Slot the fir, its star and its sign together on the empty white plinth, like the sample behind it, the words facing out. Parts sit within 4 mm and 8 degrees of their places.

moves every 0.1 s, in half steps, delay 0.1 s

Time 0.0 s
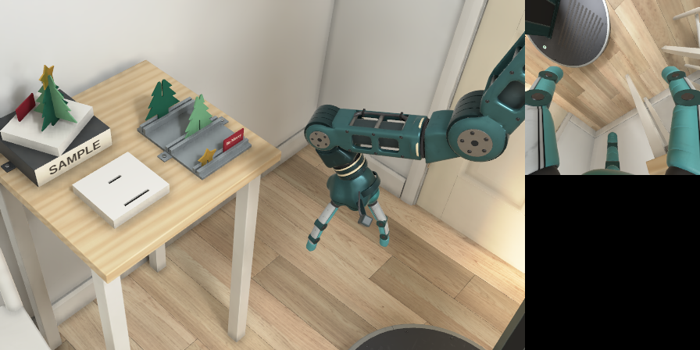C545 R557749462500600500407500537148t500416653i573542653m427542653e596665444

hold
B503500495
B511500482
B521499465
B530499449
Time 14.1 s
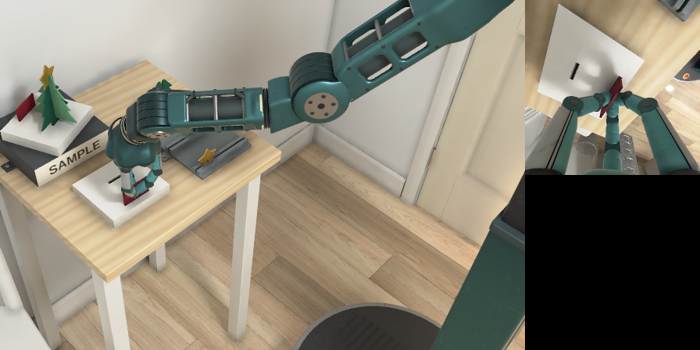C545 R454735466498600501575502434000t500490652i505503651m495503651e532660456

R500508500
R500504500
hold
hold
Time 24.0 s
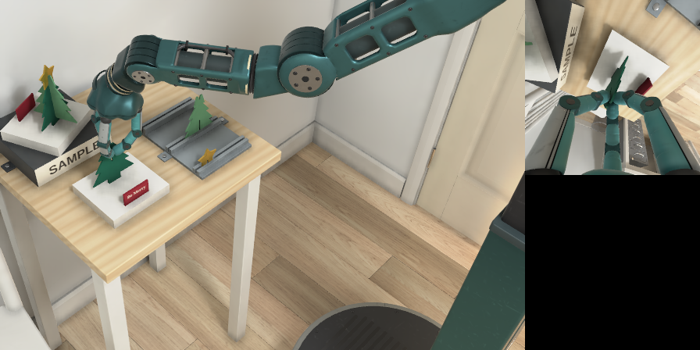C545 R442720478486598488573502431006t500486652i508505651m491505651e528655465

R500498500t500484500i515509501m484509501
R500488500t500487501i514508501m486508501
R502474501t500494500m492505500
R507460505
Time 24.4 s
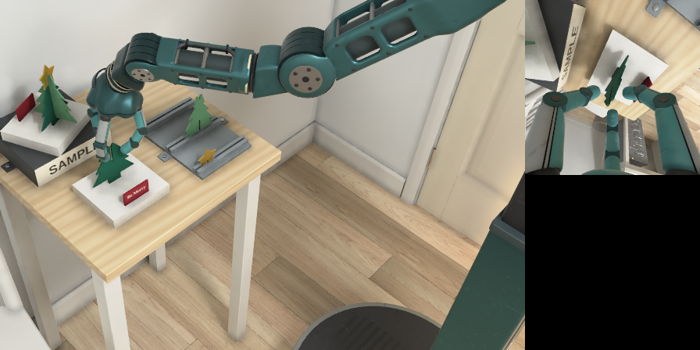C545 R442718478486598488573502431041t500470653i524514652m475514653e528655465

R513452515503500499500
R530454535507498494500
R549464557508498491500
R562474573512500488500
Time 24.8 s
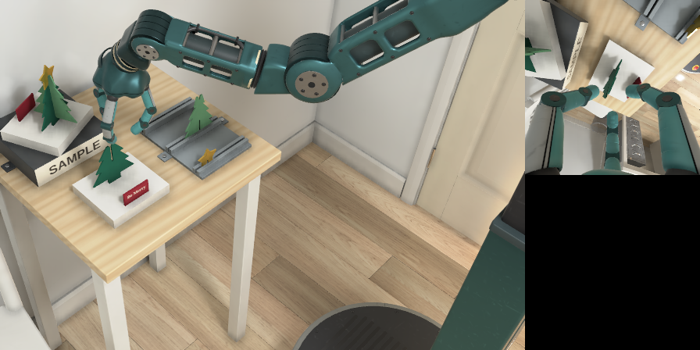C545 R447709483489599491573502432045t500469652i527515653m473515652e531658466

R568484580514500484500
R569490581516498483500
R571496582516498483500
R571504582516500483500
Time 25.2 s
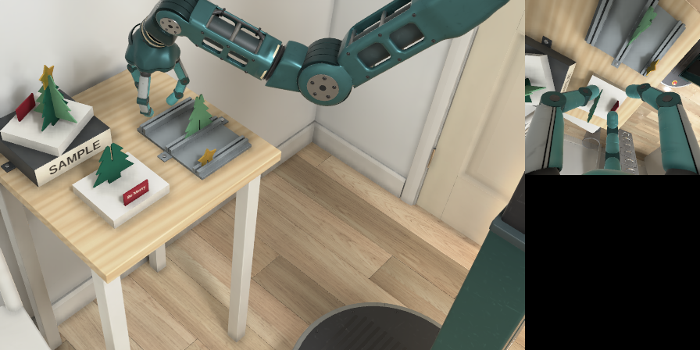C545 R462706500499600501574502433045t500469652i527515653m473515652e537663471

R569508581515500485500
R562516573512498488500
R552524560508498491500
R533526539507500494500
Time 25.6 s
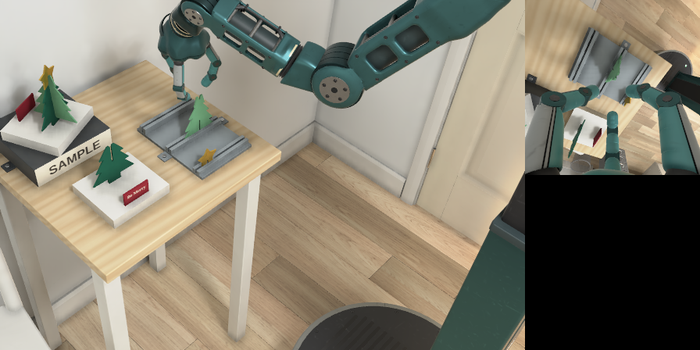C545 R477708517509599511574500433045t500469652i527515653m473515652e544668476

R514524517
R505514504
hold
R498500499
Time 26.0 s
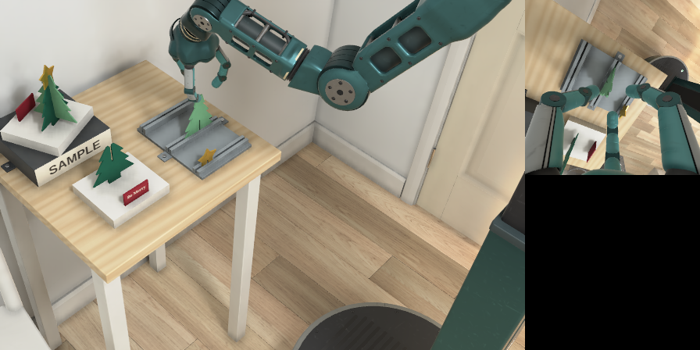C545 R481712520511599513574500433045t500469652i527515653m473515652e547669477

hold
Rt500502500i497499500m502499500
R498508499t500504500i496497500m504498500
R498516499t500504500
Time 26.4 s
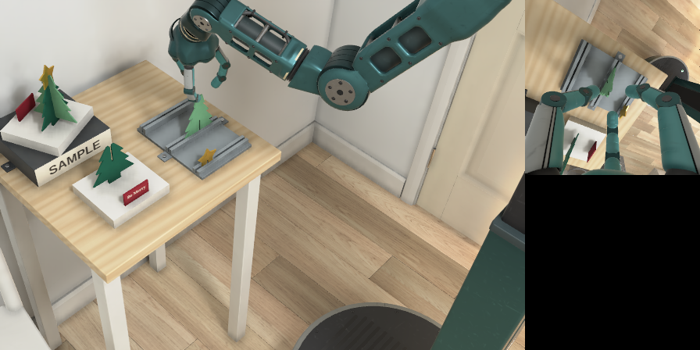C545 R481712520511599513574501433043t500470652i526515653m474515652e547669476

R498530499501500498500t500504500i496497500m504498500
R498540499t500504500i496497500m504498500
R498534499t500504500i496497500m504498500
R500522500t500504500i495497500m504498500
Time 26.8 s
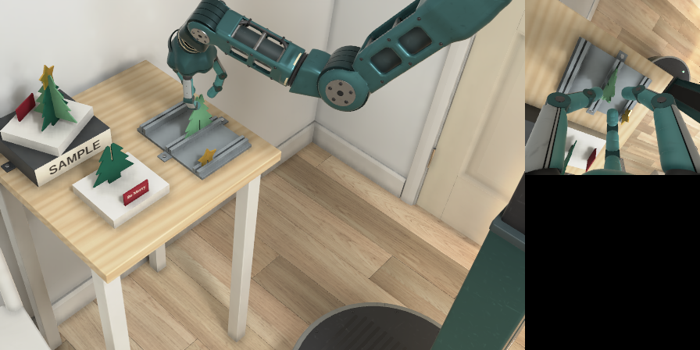C545 R480719520512598513574500433031t500476652i520512653m479512652e547670476

R500510500t500504500i495497500m504498500
Rt500504500i495497500m504498500
Rt500504500i495497500m504498500
Rt500504500i495497500m504498500
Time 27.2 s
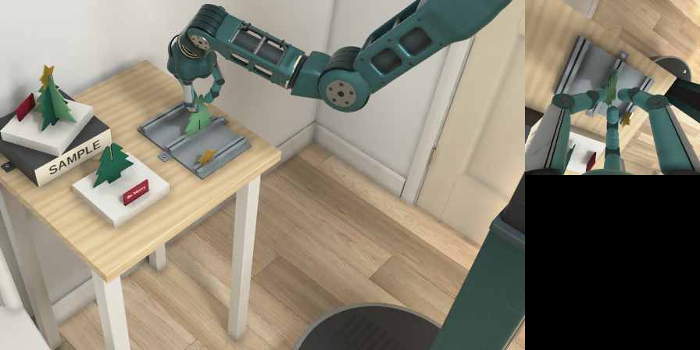C545 R480721520512598513574500433020t500481652i515508653m483510652e548670476

Rt500504500i495497499m504498500
Rt500504500i495497499m504498500
Rt500504500i495497500m504498500
Rt500504500m504498500
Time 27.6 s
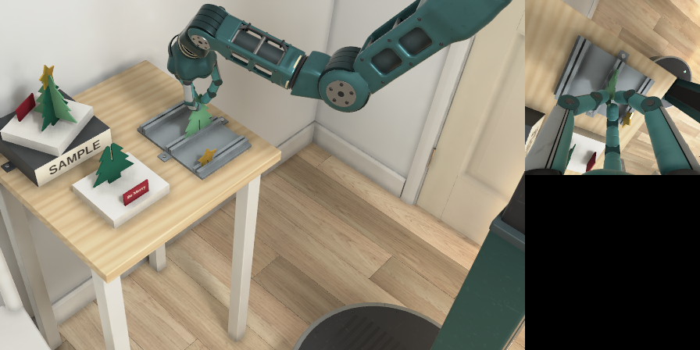C545 R480721520512598513574500433009t500486652i509505652m488507652e548670476

Rt500502500i498499500m504497500
Rt500499500i500500499m504497500
Rm505497500
Rt500502499i498499499m501499499
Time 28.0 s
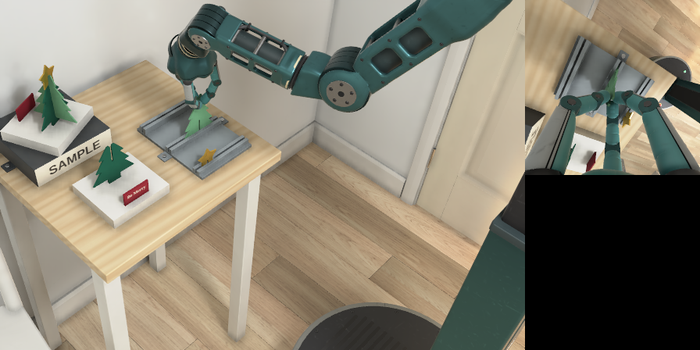C545 R480721520512598513574500433005t500486653i508505653m492505653e548670476

Rt500511495i487492492m512493492
Rt500520489i476486483m522487482
Rt500525484i470483474m529483474
Rt500524485i471483475m528484475
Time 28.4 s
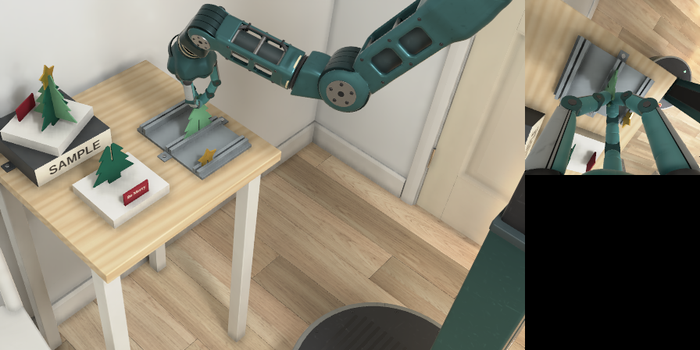C545 R480721520512598513574500433000t500488652i504502651m496502650e548670476

R500498500m525486478
R500488500
R500476500500502500500
R500464500500514500500
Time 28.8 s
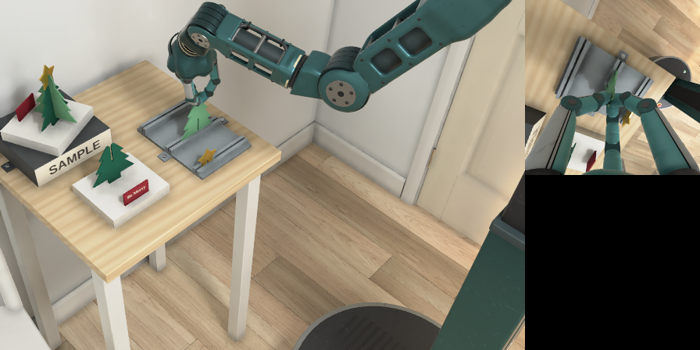C545 R480719520512598513574500433000t500489652i504502651m497502650e548670476

R499456497500530500500
R496452494501550503500
R492452492503566508500
R490454489504574517500
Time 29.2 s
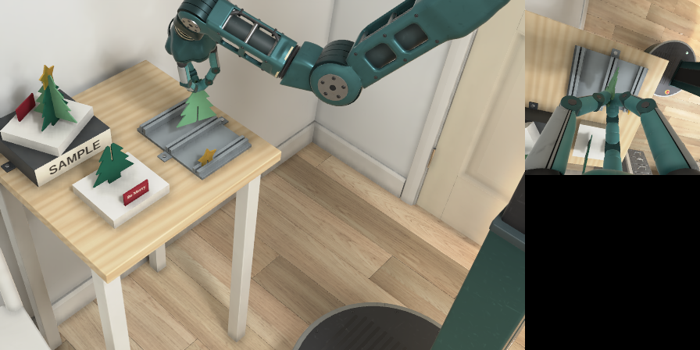C545 R480710519513599511552502415000t500489652i504502651m497502650e543667476

R489458486506574527500
R487462485504572535500
R485466485501572538500
R480470485495570541500
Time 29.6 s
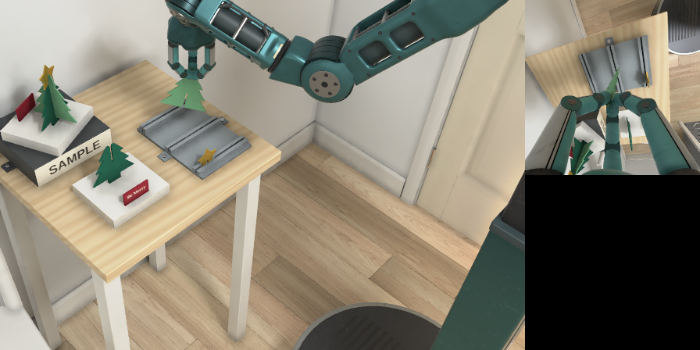C545 R477701516496599511498510401000t500489652i504502651m497502650e539664475

R479474484491566546500
R479476484485562548500
R479478484482558551500
R481480483475556552500
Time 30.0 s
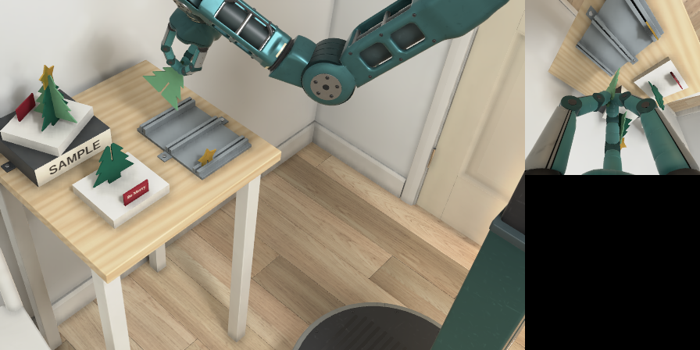C545 R471695513467594512450493414000t500489652i504502651m497502650e539665474

R482480481470554553500
R480482480464552552500
R478484480459548550500
R483486479454546545500
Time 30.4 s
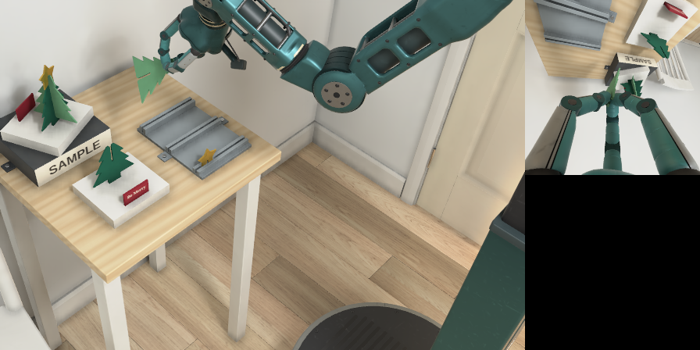C545 R466691509437577512431452445000t500489652i504502651m497502650e545668474

R485488478448544543500
R486490476442542538500
R486492476438542532500
R486494476435542524500
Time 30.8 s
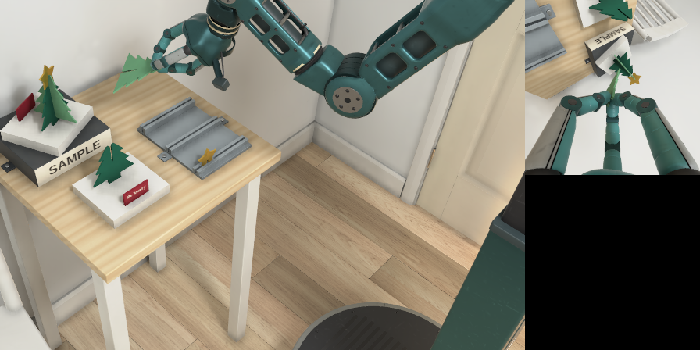C545 R462688504419558510441420493000t500489652i504502651m497502650e551672475

R484498476432540516500
R484498476431540507500
R483498473430540500500
R484498471431542494500
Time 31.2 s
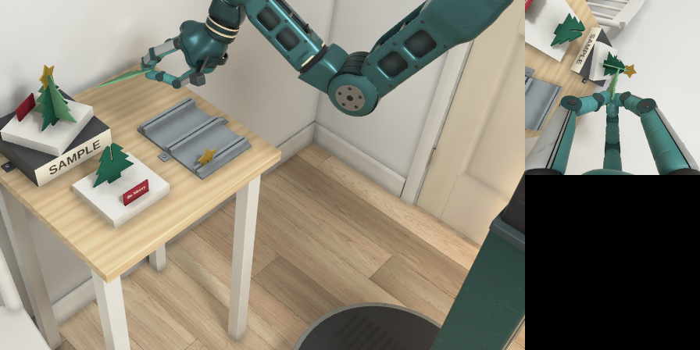C545 R458687498416554509457425550000t500489652i504502651m497502650e552672477

R482498472434544486500
R480498471438548482500
R478498471442552479500
R477498472445554476500
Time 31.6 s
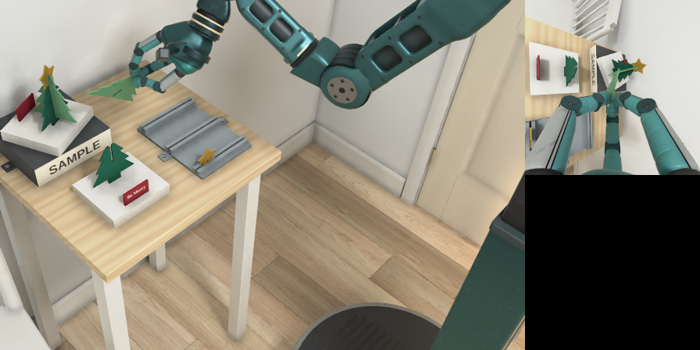C545 R454687492425566508478464590000t500489652i504502651m497502650e549670478

R475498472449556471500
R475500472457556464500
R475500474465556454500
R472502475472556450500
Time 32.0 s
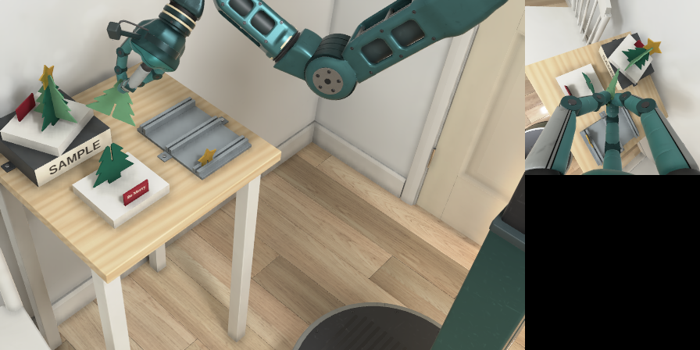C545 R449687486447584509515499599000t500489652i504502651m497502649e541665478

R471504472478558451500
R473510471486558461500
R475514472493554475500
R487520481497538488500
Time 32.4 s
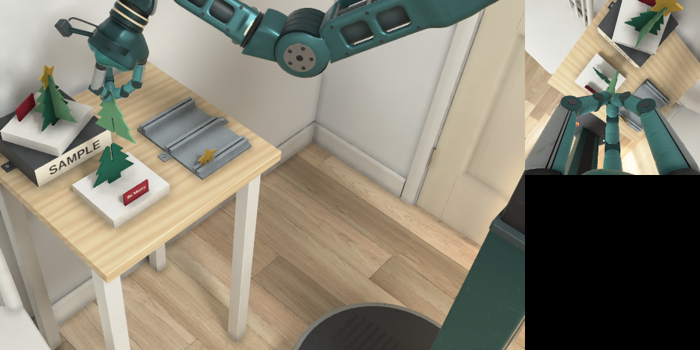C545 R444689480481598510555502583000t500489652i504502651m497502650e527652475

R497518492499520497500
R500512500499508502500
hold
hold
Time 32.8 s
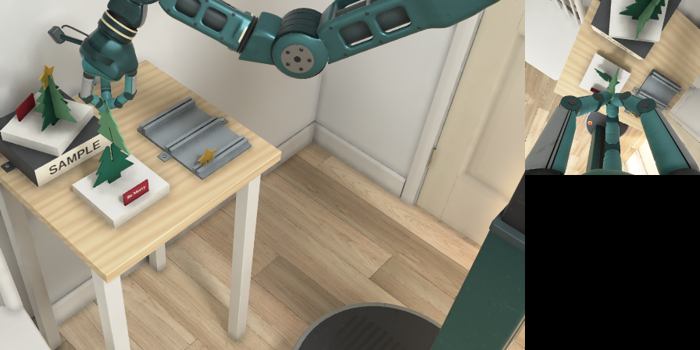C545 R442692478486598511567501574000t500489652i504502651m497502650e525651472

hold
R500500500501500503500
R502504501500500509500
R503508503500498515500
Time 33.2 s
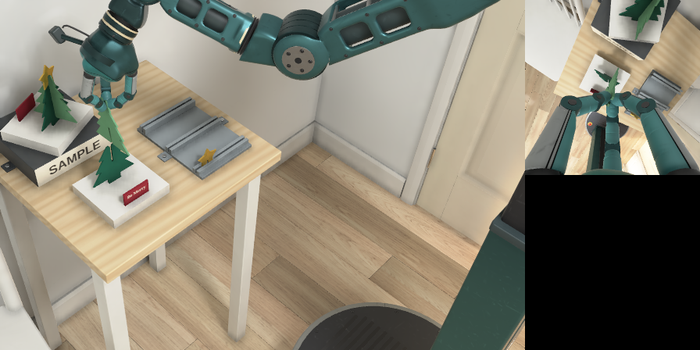C545 R442693478484598511567502574000t500489652i504502651m497502650e526651472

R503510503500498511500
R502510501500500504500
R500512500
R500512500
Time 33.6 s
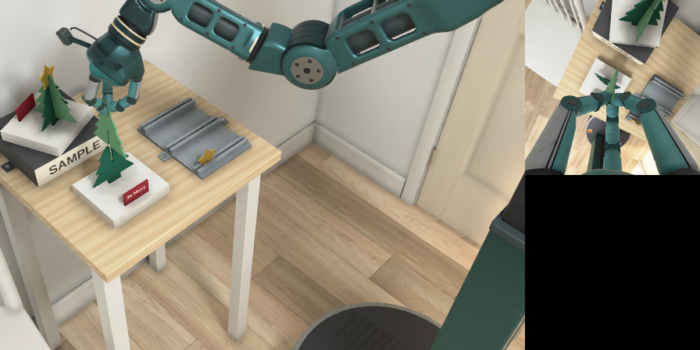C545 R443695479478597511566507575000t500489652i504502651m497502650e530656472

R500512500
R500512500
R500510500
R500510500
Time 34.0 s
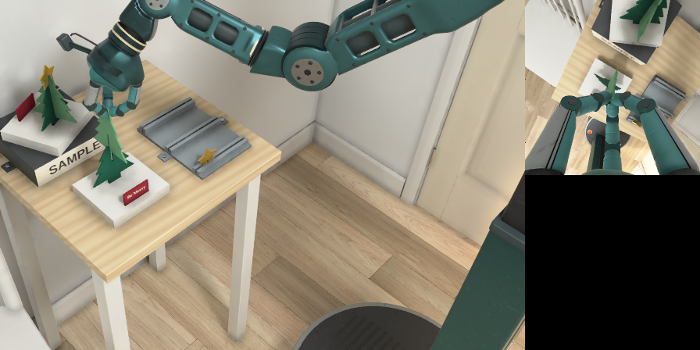C545 R442697479478597511566506575000t500489652i504502651m497502650e530656472

R500512500
R500512500
R500510500
R502510501
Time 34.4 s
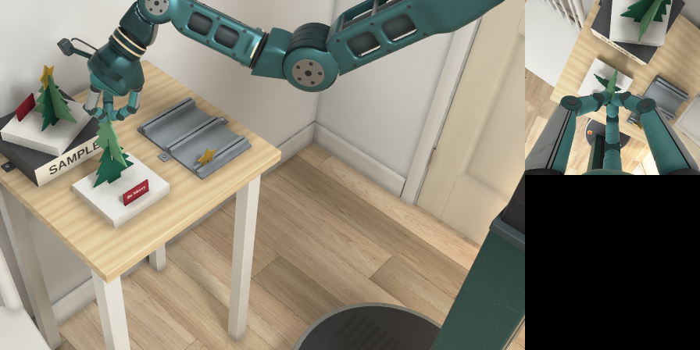C545 R442700479478597511566506575000t500489652i504502651m497502650e530657472

R502512501
R500512500
R500510500
R500510500
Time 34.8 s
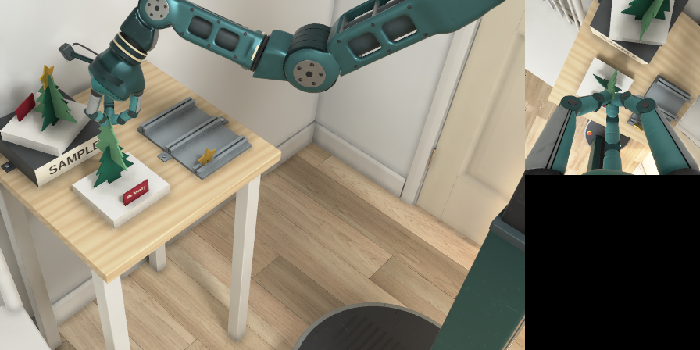C545 R442702479478597511566506575000t500489652i504502651m497502650e531657472

R500512500
R500512500
R500510500
R500510500
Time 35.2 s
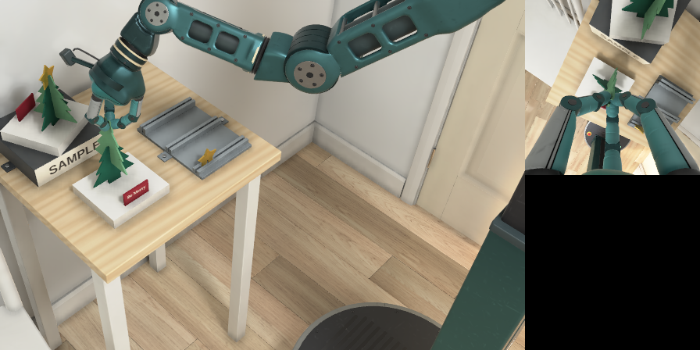C545 R442705479478597511566506575000t500488652i504502651m497502650e531657472

R500510500
R500510500
R500512500
R500512500
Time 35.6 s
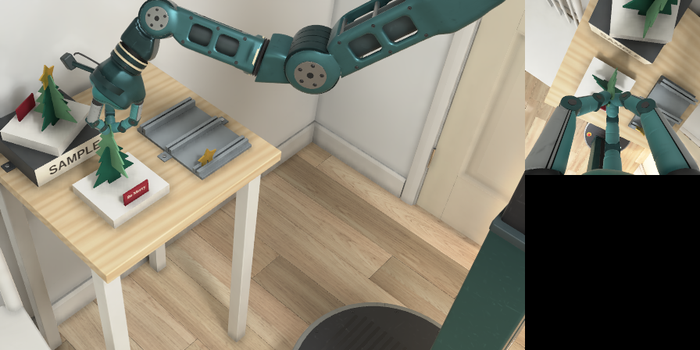C545 R442707479478597511566506575000t500488652i504502651m497502650e531658472

R500510500
R500510500
R500512500
R500512500
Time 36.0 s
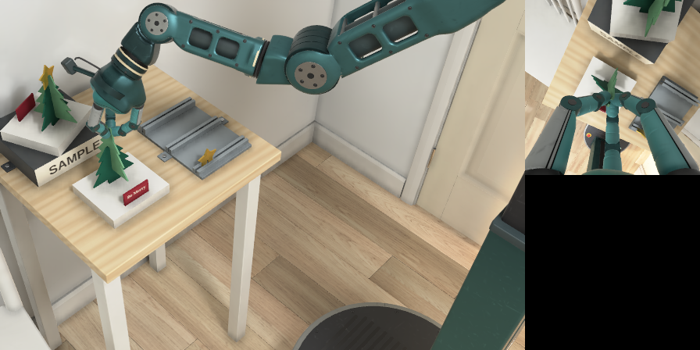C545 R442710479478597511566506575000t500488652i504502651m497502650e531658471

R500512500
R500512500
R500512500
R500512500
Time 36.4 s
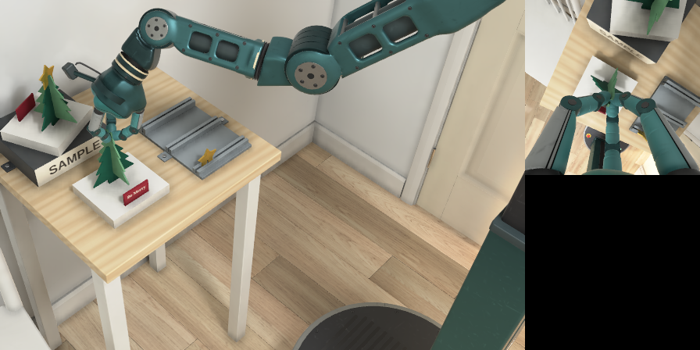C545 R443712479478597511566506575000t500488652i504502651m496502650e531658471

R500512500
R500510500
R500504500
hold
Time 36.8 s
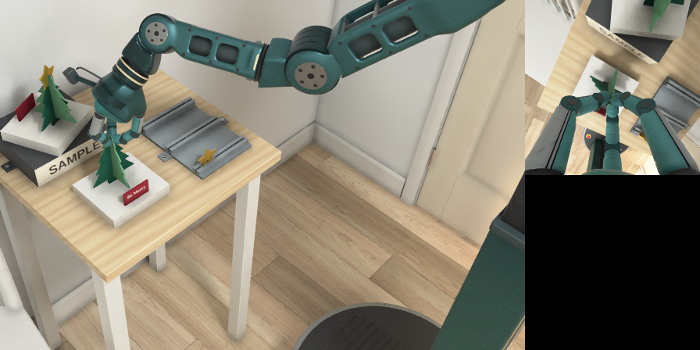C545 R443714479478597511566506575000t500488652i504502651m497502650e531658471

R500500500
hold
Rt500519489i479488483m520489485
R500502500t500507497i492496495m507496496
Rt500499500i501500500m499500500
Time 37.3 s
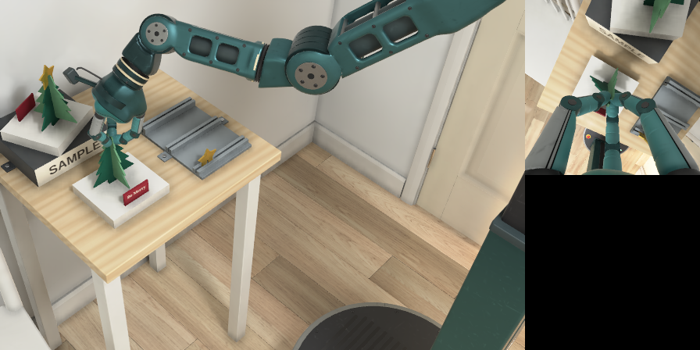C545 R443714479478597511566506575000t500488652i504502651m496502650e532658471

R500502500t500499500
Rt500499499i501501499m499501499
Rt500499499i501500499m499501499
Rt500495499i505503499m494503500
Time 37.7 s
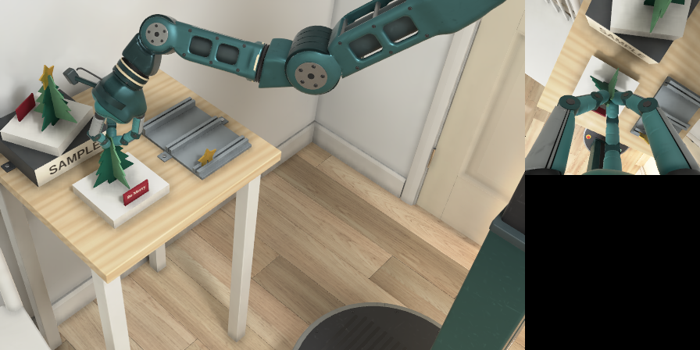C545 R443715479478597511566507575003t500486653i507504652m494503650e532658471

Rt500488500i512507501m488507502
R500498500t500484500i516509501m484509502
R500486500t500488501i515509501m485509502
R500474500500498500500t500495500
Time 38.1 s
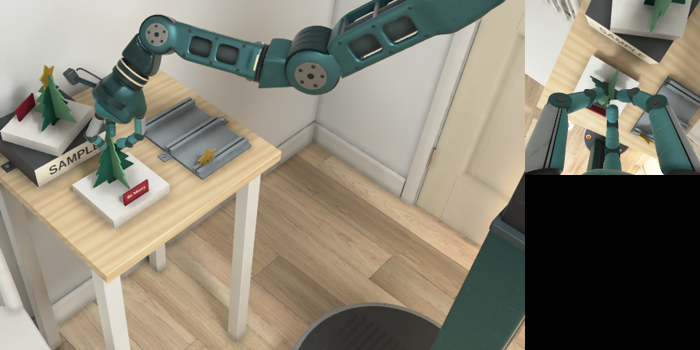C545 R442715479478597511566506575027t500474652i517510652m484510651e532658471

R502468501500492500500
R505464502501482503500
R515468506503464512500
R526478511507448523500
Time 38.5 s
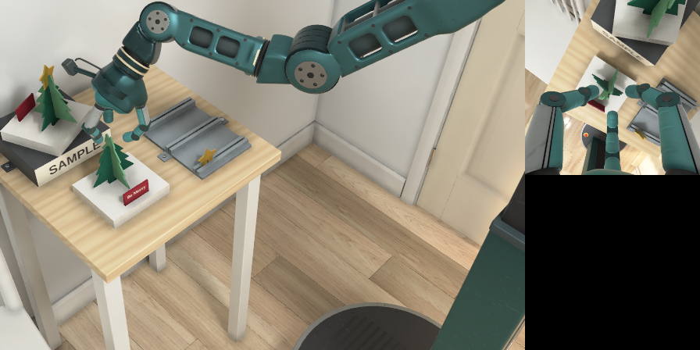C545 R443708479476597510561507579044t500469652i526515652m474515652e532658472

R534488513514442537500
R536494513520440548500
R535498511527438547500
R532498512535438539500
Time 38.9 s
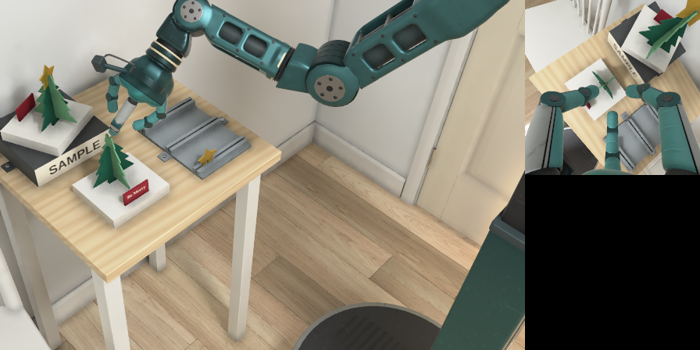C545 R449704481449586505521507598045t500469652i527515652m474515652e544668475

R531500514544438530500
R529500513551438523500
R527500512556440518500
R527500512560444513500
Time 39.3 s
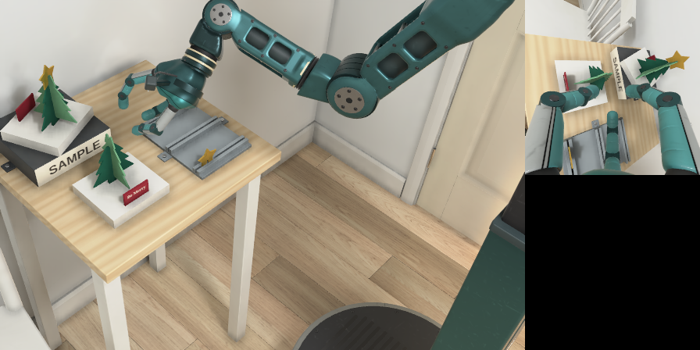C545 R455704484428570500476475594045t500469652i527515652m474515652e552673475

R525500513563446510500
R523500512565448507500
R521500511565450500500
R519502511568450495500
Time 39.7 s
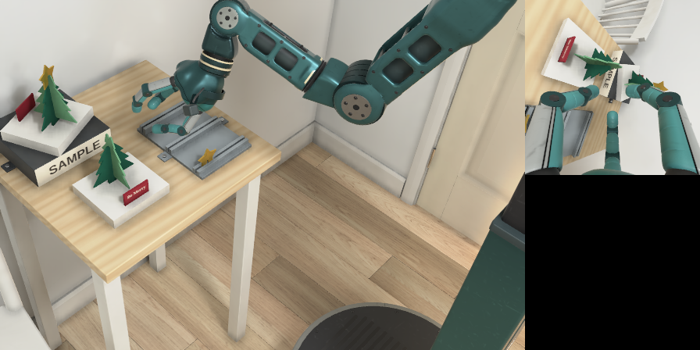C545 R461703486423564501447436556045t500469652i527515652m474515652e555674473

R519504511566450490500
R520504509564452484500
R518504508562450477500
R518506508560448472500
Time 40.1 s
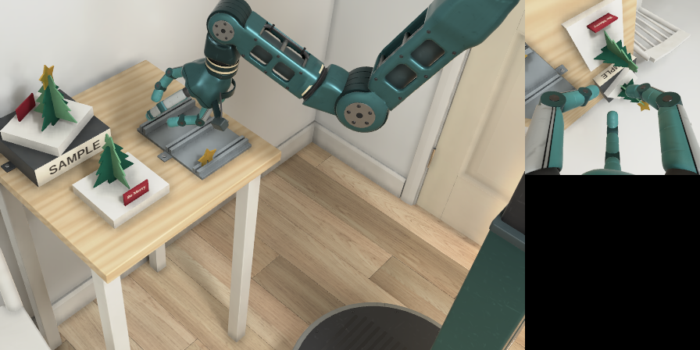C545 R466704489427569504431428497045t500469652i527515652m474515652e555675469

R520510509556446468500
R525514509550444465500
R527514508545442463500
R527516508541440461500
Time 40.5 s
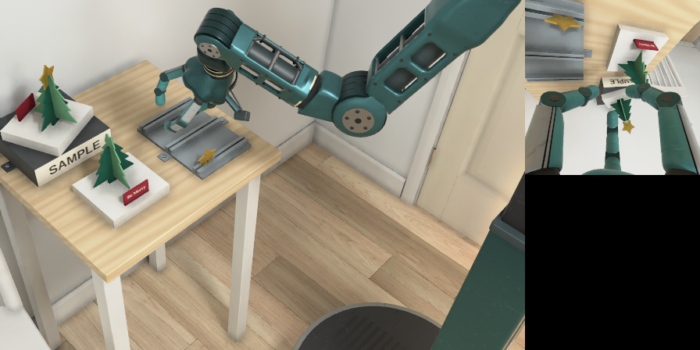C545 R471707491443582508430458442045t500469652i527515652m474515652e552674465

R527518508537436460500
R528520506531432459500
R527522508524430460500
R527524508519428462500
